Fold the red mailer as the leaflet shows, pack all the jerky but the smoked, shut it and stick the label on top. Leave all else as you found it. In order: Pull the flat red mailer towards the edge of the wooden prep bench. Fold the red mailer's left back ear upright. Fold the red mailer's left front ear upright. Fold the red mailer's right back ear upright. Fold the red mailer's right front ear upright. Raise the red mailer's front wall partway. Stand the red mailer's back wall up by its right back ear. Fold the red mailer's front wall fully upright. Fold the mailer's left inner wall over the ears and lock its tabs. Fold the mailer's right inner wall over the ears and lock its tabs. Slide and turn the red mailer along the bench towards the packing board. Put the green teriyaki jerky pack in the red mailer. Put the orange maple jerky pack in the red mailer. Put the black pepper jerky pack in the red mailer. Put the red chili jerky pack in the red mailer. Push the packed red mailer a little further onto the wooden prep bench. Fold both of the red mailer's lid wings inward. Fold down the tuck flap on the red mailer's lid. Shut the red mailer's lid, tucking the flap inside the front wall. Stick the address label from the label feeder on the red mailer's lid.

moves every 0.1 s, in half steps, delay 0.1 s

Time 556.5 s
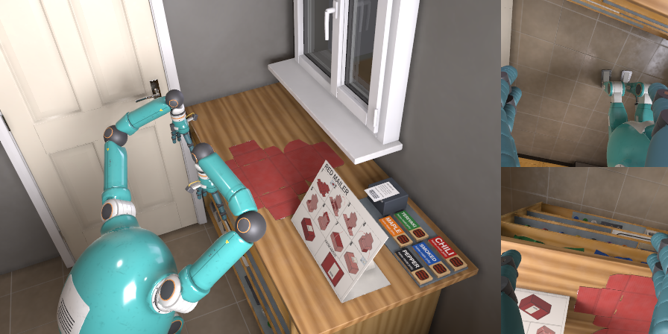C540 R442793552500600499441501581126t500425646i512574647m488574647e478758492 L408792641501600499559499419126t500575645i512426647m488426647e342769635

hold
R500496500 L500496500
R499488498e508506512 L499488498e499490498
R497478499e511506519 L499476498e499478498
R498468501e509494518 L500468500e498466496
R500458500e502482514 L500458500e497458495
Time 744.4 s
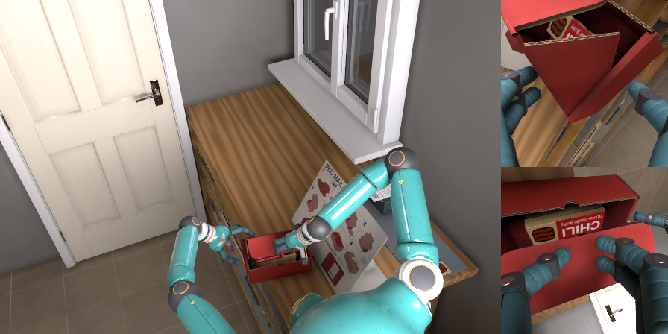C540 R503810512456581538411467468024t500477646i512519647m488519646e587718506 L466823527566573519451560437092t500555646i512445647m488446647e432771441

L522510518508508521500t500509500i500491500m500492500
Rt500501500 L522508514505506515500t500503500i500498500m500498500
Rt500501500 L524506509t500508499i500492499m500493499e508490507
Rt500501500 L523504502i500495499m500495499e502492504
L513504500t500504500i500495500e500498500
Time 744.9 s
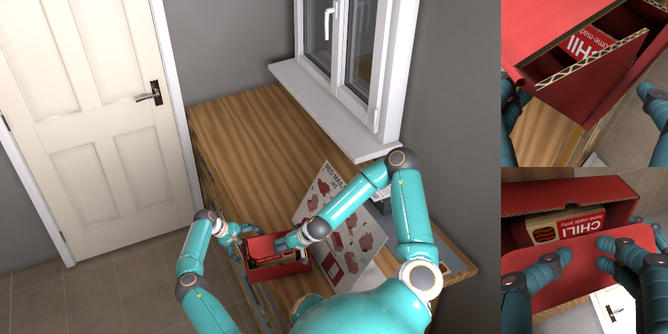C540 R503810512456581538411467468022t500479646i512519647m488519646e587718506 L472825530556580519439556443111t500564645i512436647m488437647e437768445

Li500498500e499500498
hold
Li500501500
Li500502500
hold
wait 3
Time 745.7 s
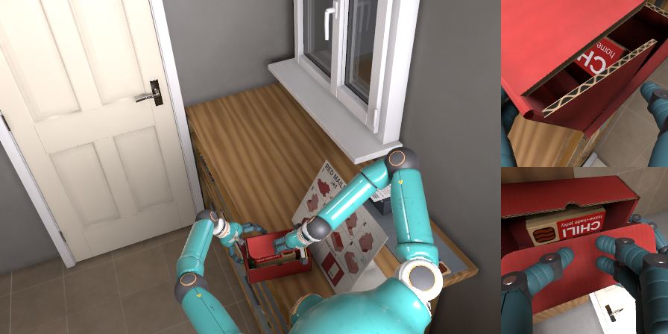C540 R503810512456581538411467468021t500480646i512519647m488519646e587718506 L473825530556580519440556443116t500567646i512433646m488435646e437768445

R491512504 L500506496
R483522506503500501500e474510506 L502510490i500501501
R486528502504500500500e473516508 L501510488i500502501
R494526501504500500500 L502508490
R498532501507500501500t500499500 L502510490i500504501
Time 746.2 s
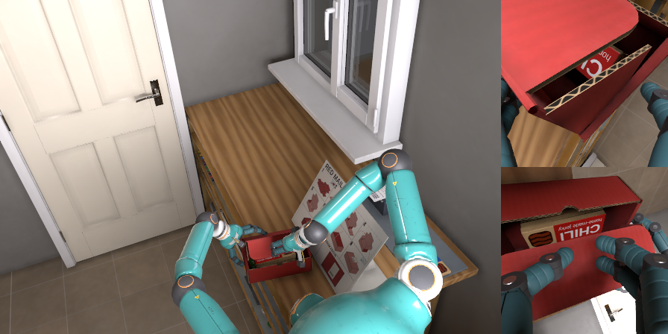C540 R501814512456581540411468467021t500481646i512519647m488519646e583720507 L473826529556580519440556443117t500567646i512431646m488435646e435768444

R498532505510502502500 L501508493i500505501
R498528510509502500500t500499500 L502508495
R497522512507502501500 L500506496i500505502
R497512508505500502500 Li500505502
R500504504503500501500 Li500506502
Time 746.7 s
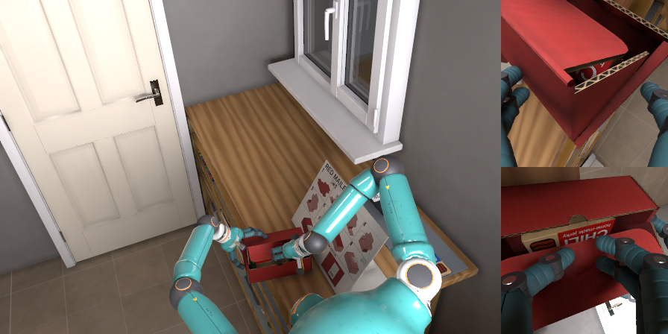C540 R501821514456577546411469466021t500481645i512519647m488519646e579728510 L474828527556580519440556443117t500567646i512431646m488435646e433769442

Li500507502
R499502503t500498501m500500501 Li500508502
hold
R500502504502500499500m500500501
R501504506 L501504497i500508501
R502510504502502499500t500499500 L500506496i500509501
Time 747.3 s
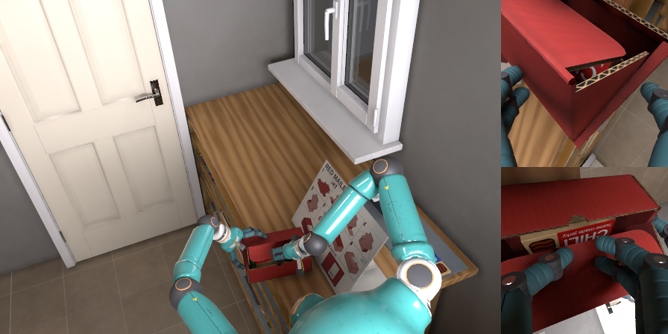C540 R500821514456576547411470466022t500480646i512519647m488518647e579729510 L474828527557580519440556443117t500567646i512432646m488435646e433769442

R500514500t500500499 L500508496
R501514497t500501500 L499508494
R502514495t500501500 L499510494i500508502
R503518492 L501512493
R501518493 L501514493
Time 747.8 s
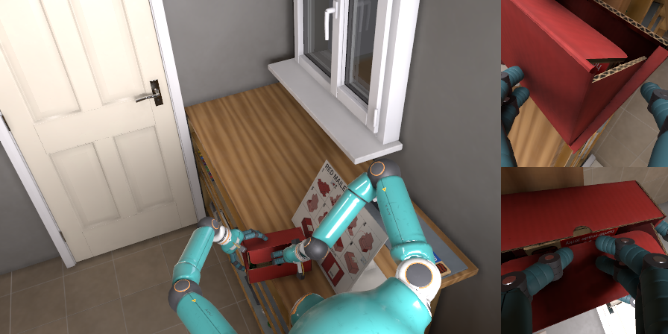C540 R501824513456576548411470466022t500480646i512519647m488519647e578732511 L474829526557580519440556443116t500567646i512433646m488435646e432770442

R500512496 L499510494i500509503
hold
Rm500499500
Li500511503
hold
R500502500m500499499 L500510496i500512503
L501514493
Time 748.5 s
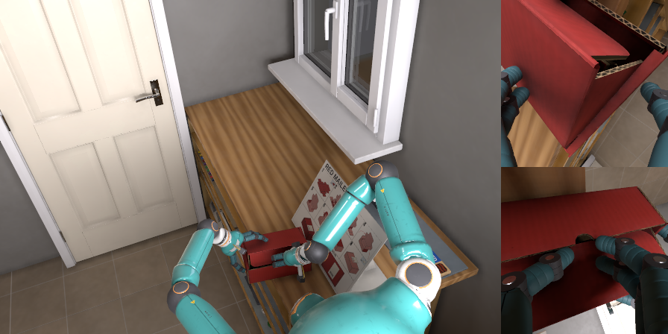C540 R501826512456576548411470466021t500481645i512519647m488519647e577734512 L474830525557580520440557443117t500567646i512432646m488435646e431771441

R501500493e496494497 L503518492i500513503
R502496486 L503522492
R503488479 L502524490i500514504
R506478475497500499500 L502526490i500515504m500501501
R510460484489498496500 L502522495
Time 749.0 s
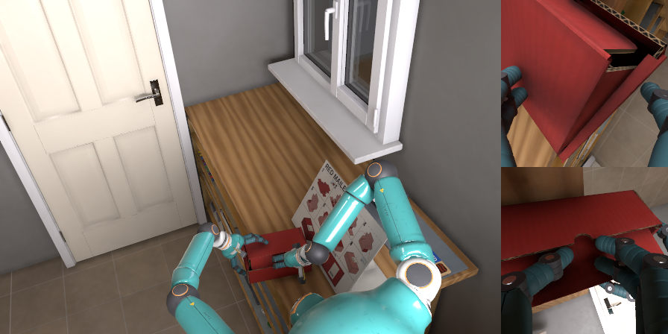C540 R502825509456576548411470466021t500480646i512519647m488518646e576732511 L474834524557579520441557443118t500567646i512432646m488433646e431773439

R513444494478496491500 L501516497
R511440499471496490500m500501501 L498516496i500510501m500502501
R508444503473496491500 L498514496i500508501
R504466503484498494500e517460479 L499512498i500506501m500503501
Re502480490 Li500504500m500504501
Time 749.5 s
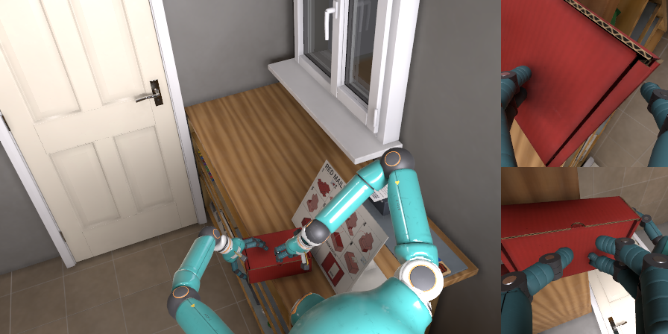C540 R505812506461587531410471469022t500480646i512519647m488519647e585717505 L475837523557580520440557443115t500567646i512439648m488432646e431775439

R500502500497500499500 Li500504500
Li500503500m500505501
R501500502 Lm500506501
R504496503t500496500i500504500m500503500 Li500502501
R513482509500500496500t500488500i500512500m500512500 L500508500i500501501m500507502
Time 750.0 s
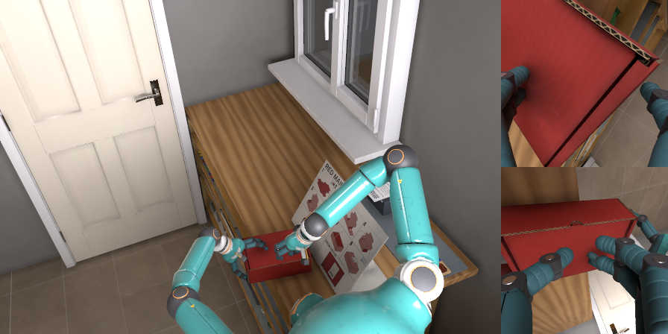C540 R505810506462588529410470469022t500480646i512519647m488519647e585714504 L475837523557580520440557444115t500567646i512438647m488431646e431775439

R526462518498500492500t500488500i500512500 L500510500i500501500
R544436532498500487500 Li500501500m500508502
R560416542499500483500 Li500500501m500509503
R567406543498500481500 L502502499i500500501m500510503
R570406544498502481500 L502496499497500504500
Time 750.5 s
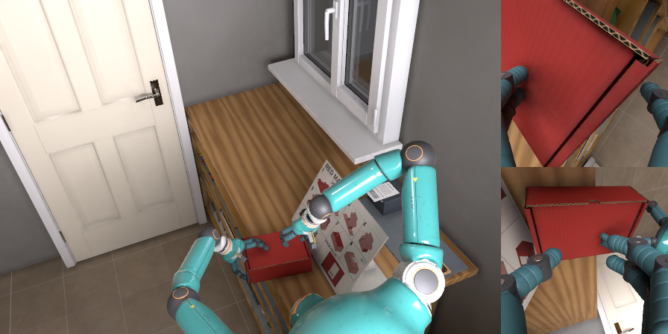C540 R514797513469591528407478469046t500468646i512531647m488530647e597707498 L474838523557580520440557444116t500567646i512436647m488431645e431775439

R573412552497500479500 L500488500i500500499m500511503
R578422556497500479500 L498484501i500498499
R585434562497500479500e544502481 L492486511
R589444566497500479500 L488492521m500502501
R592454572497500479500e530520499 L486498527m500495499
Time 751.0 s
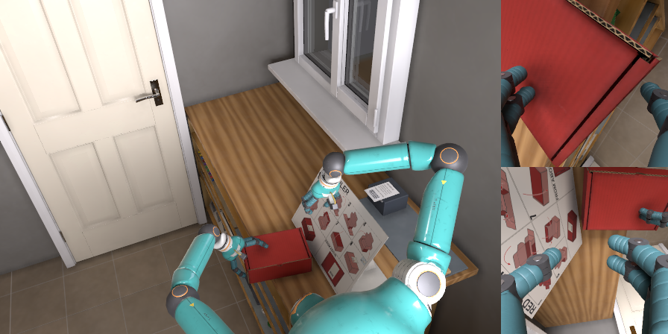C540 R535774527486596525405494470046t500467646i512531647m488531647e614706491 L474835524556581519439556443112t500567646i512435647m488441648e431773440

R593462575497500479500e523520502 L485502525m500493498
R594474577497502479500e512514503 L491504513
R592482578499502479500e506510504
R592500582499500479500e494510512
R588514587497500479500e485510516
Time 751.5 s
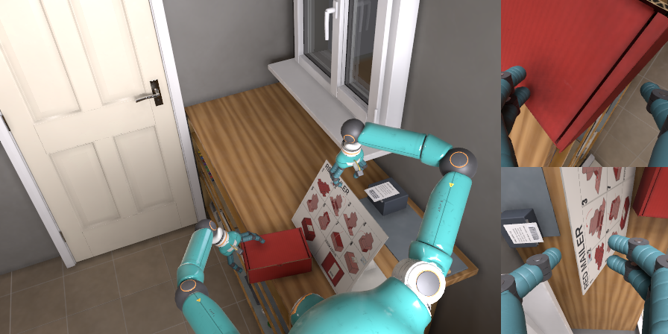C540 R562765547504598521405510470046t500467646i512531647m488531647e620711491 L471835528556581519439556443115t500567646i512435647m488435647e436774444

R583534587497500479500e478516524
R576548586498500481500e476528534
R568562583498500481500e472540538
R558578576498500481500 Le503494501
R543594563499500483500
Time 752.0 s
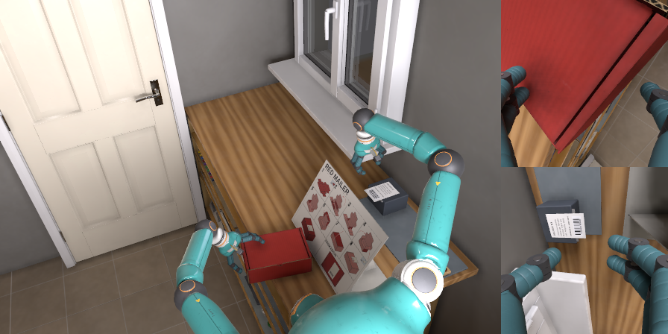C540 R584775570521596517408525469046t500467646i512531647m488531647e614717499 L471835528556581519439556443115t500567646i512435647m488434647e435774443

R529602552500500487500
R520624542498500486500
R511614537498500487500
R506588526498498492500
R506564517499498494500
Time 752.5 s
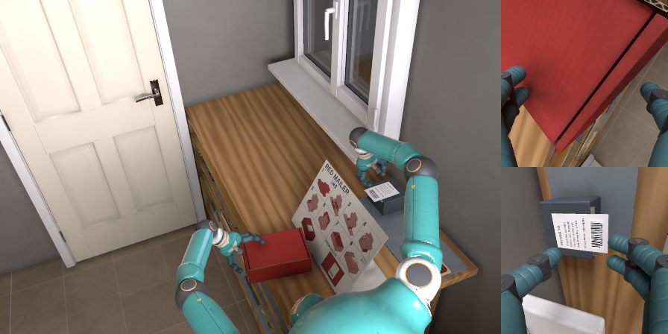C540 R593803584534593514413537468046t500467646i512531647m488531647e602732509 L471835528556581519439556443115t500567646i512434647m488434647e436773444

R502532510501500497500
R499510503
hold
hold
hold
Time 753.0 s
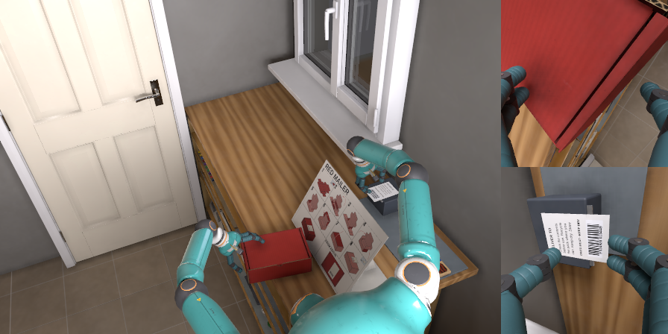C540 R594812586537592514414539468046t500467646i512531647m488531647e599738512 L471835528556581519439556443115t500567646i512434647m488434647e436773444

hold
R502520499
R502542499
R502552499
R504550498
R502544499e493516503
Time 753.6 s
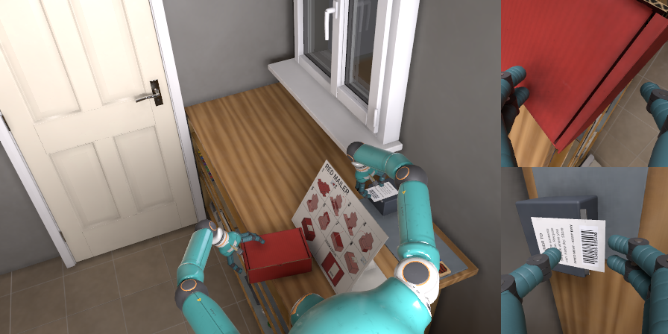C540 R594819586537592514414539468046t500467646i512531647m488531647e599741512 L471835528556581519439556443115t500567646i512434647m488434647e436773444

R502534499
R508520503
R519510507
R520502508
R519498507t500503500i500497500m500497500
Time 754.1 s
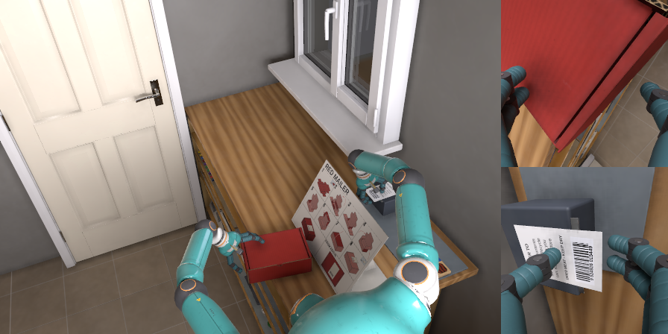C540 R596827587537592514414539468046t500467646i512531647m488531647e598745513 L471835528556581519439556443115t500567646i512434647m488434647e436773444

R511490504t500504499i500497499m500496499
R505484502t500504500i500496500m500496500
R503482501t500502500i500498500m500498500
R503484501t500506499i500495499m500496499
R501490502t500505500i500495500m500495500
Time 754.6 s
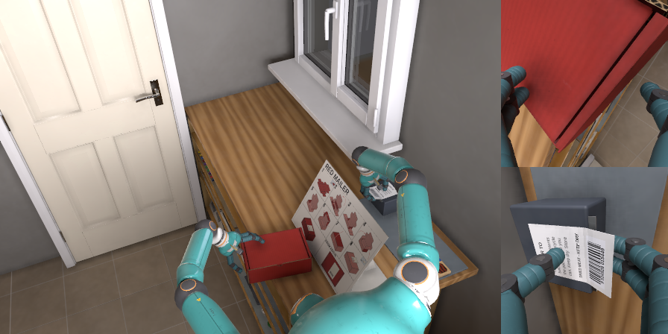C540 R599824588537592514414539468039t500471645i512528647m488527647e599745513 L471835528556581519439556443115t500567646i512434647m488434647e436773444

R500494500t500505500i500495500m500495500
R500496500t500504500i500496500m500496500
R500496500t500504500i500496500m500495500
R497498499t500504500i500496500m500495500
R495502498t500508500i500492500m500492500
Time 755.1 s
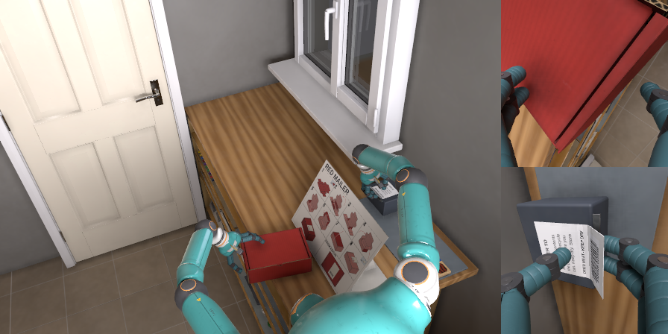C540 R599822588537592514414539468026t500478645i512522646m488521646e600744513 L471835528556581519439556443115t500567646i512434647m488434647e436773444

R494504496t500504500i500496500m500495500
R492504497t500504500i500495500m500495500
R493502499t500504500i500496500m500495500
R494502496i500496500m500495500
R496502497t500504500i500495500m500495500
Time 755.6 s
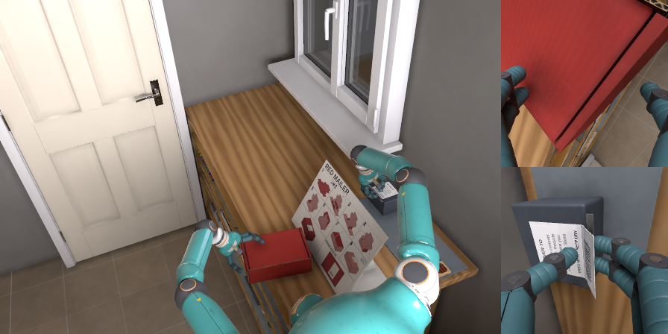C540 R598823587537592514414539468011t500485645i512514646m488513647e599744513 L471835528556581519439556443115t500567646i512434647m488434647e436773444

R500498500t500504500i500495500m500495500
R506482504t500504500i500495500m500495500
R513464505t500504500i500495500m500495500
R519452507t500504500i500495500
R523444507t500503499i500498499m500496498e506476493
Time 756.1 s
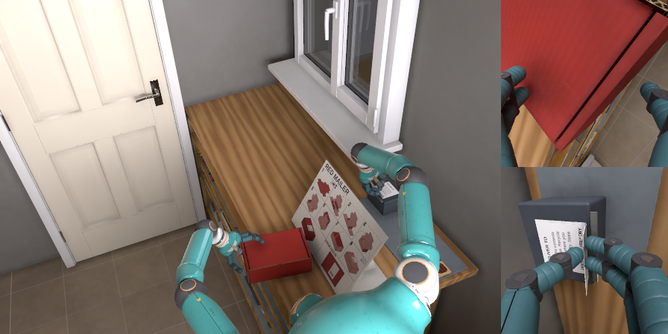C540 R598819588536592514414539468000t500491645i512508647m488507647e600742512 L471835528556581519439556443115t500567646i512434647m488434647e436773444

R526438508t500507496i500496497m500493496e504474494
R524434509t500511494i500493496m500489495
R519436507m500492496
R509438505t500505498i500496499m500497499
R503462501
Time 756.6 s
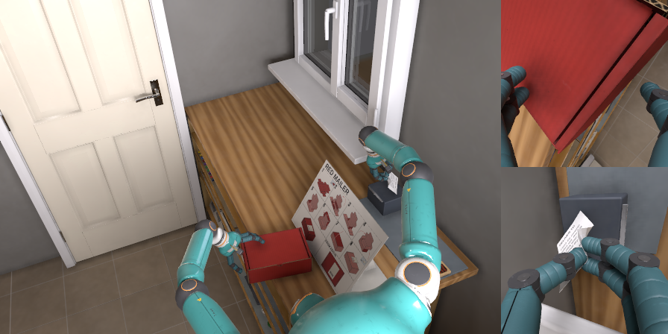C540 R604802590536592514414539468000t500495644i512505645m488503645e602736510 L471835528556581519439556443115t500567646i512434647m488434647e437773444

Ri500496498
Rt500506498i500495498m500496499
hold
R499496498
R495478494500496500500
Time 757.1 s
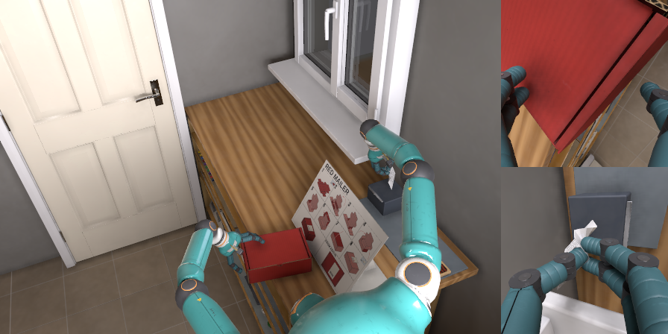C540 R605798590536592514414539468000t500495644i512505645m488504646e602734510 L471835528556581519439556443115t500567646i512434647m488434647e436773444

R489454485500492500500
R482422475499490503500
R477398466499488503500e519438471
R473388462499484503500 L500500500
R468388460498482501500
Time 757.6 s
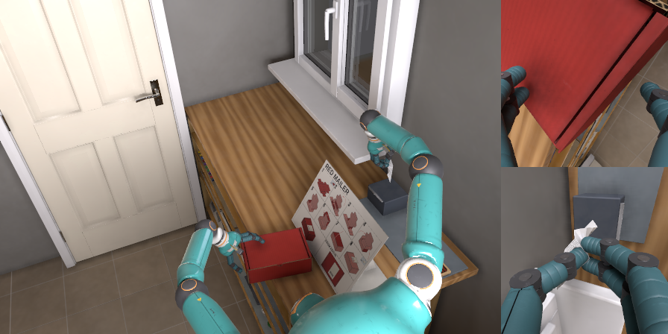C540 R601781585534593517416538461000t500495644i512505645m488503646e606724505 L471835528556581519439556443115t500567646i512434647m488434647e436773444

R458396454498480501500t500506497i500494498m500495498
R448404447499476503500t500507496i500493497m500494497
R436418440499472503500t500508496e515458471
R424432434501470502500t500509495i500493496m500493496e510462469
R414448430501466502500e509470473
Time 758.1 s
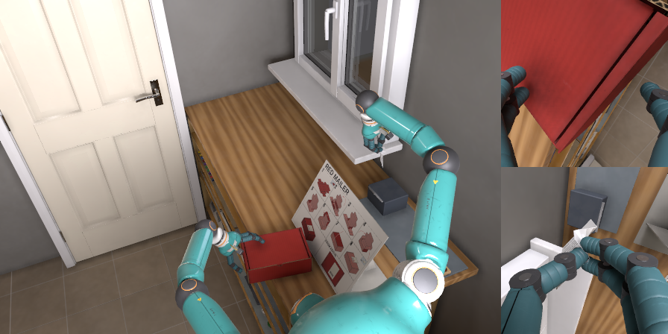C540 R588754572528593523426536444000t500495644i512504645m488503646e611712496 L471835528556581519439556443115t500567646i512434647m488434647e437773444

R407464429501464502500m500494497e502476481
R403476431503464501500t500508496i500493497e498480486
R399490433503462501500e487480491
R396506434503460501500
R396522439504462498500
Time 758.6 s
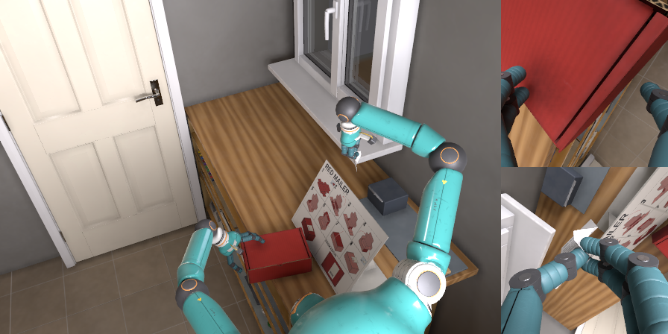C540 R562745553517593534449538423000t500496644i512504645m488503645e612704491 L471835528556581519439556443115t500567646i512434647m488434647e437773444

R398534444504464500500
R399548451504464500500e464494508
R407558458505466497500e456494510
R412564464505468497500e455498513
R422568471506470499500
